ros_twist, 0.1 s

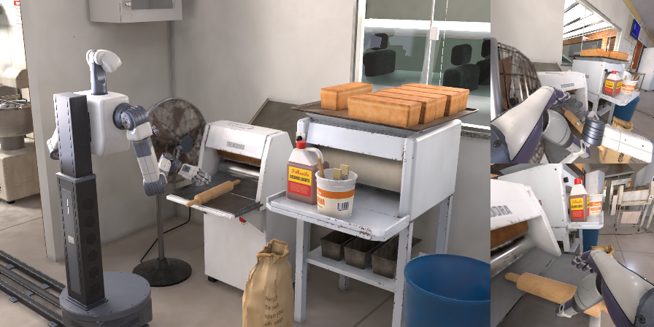R 540 -184 770, 69 -14 -71, -1 -98 18, 89, tips 15 -5 125, 21 99 125, 4 99 125, -12 100 122, -27 97 106. L 380 59 987, 1 -80 -60, -87 29 -40, 96, tips 15 12 123, 21 -106 124, 4 -106 125, -13 -107 122, -28 -104 102. Base. Camera -1588 -2280 1740, 73 62 -28, 65 -76 0

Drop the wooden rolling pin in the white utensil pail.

right_twist: {linear: {x: 0.074, y: -0.029, z: -0.092}, angular: {x: 0.00, y: 0.00, z: 0.00}}
right_gripper: {position: 0.085}
right_thumb: {thumb_x: 0.000, thumb_y: 0.027, thumb_z: 0.005}
right_index: {index_x: 0.000, index_y: -0.040, index_z: 0.000}
right_middle: {middle_x: 0.000, middle_y: -0.035, middle_z: 0.000}
right_ring: {ring_x: 0.000, ring_y: -0.028, ring_z: 0.000}
right_little: {little_x: 0.008, little_y: -0.051, little_z: 0.027}
left_twist: {linear: {x: 0.000, y: 0.000, z: 0.000}, angular: {x: 0.00, y: 0.00, z: 0.00}}
left_gripper: {position: 0.096}
left_thumb: {thumb_x: 0.000, thumb_y: 0.000, thumb_z: 0.000}
left_index: {index_x: 0.000, index_y: 0.000, index_z: 0.000}
left_middle: {middle_x: 0.000, middle_y: 0.000, middle_z: 0.000}
left_ring: {ring_x: 0.000, ring_y: 0.000, ring_z: 0.000}
left_little: {little_x: 0.000, little_y: 0.000, little_z: 0.000}
cmd_vel: {linear: {x: 0.000, y: 0.000}, angular: {z: 0.00}}
